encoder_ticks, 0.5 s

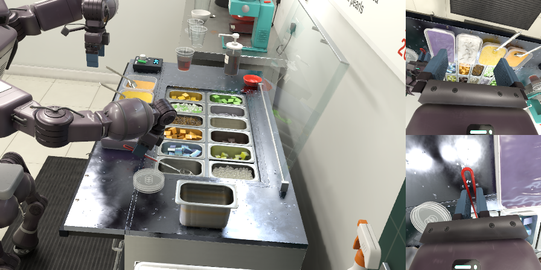R joints 97 46 -68 64 -80 106 -139, 745 -179 40, -43 0 -90, 2 100 -1, 14. L joints 120 57 -66 115 109 -97 87, 554 57 263, 0 0 -100, 0 100 0, 94. Torso joints 143. Camera 892 -1424 880, 4 85 -52, 100 1 10
3148,2570,1270,2776,1136,3249,469,14,3417,2702,1294,3359,3294,943,3039,94,143

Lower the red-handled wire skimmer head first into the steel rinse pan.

3169,2535,1231,2688,1162,3263,422,0,3418,2702,1295,3359,3294,943,3038,94,143
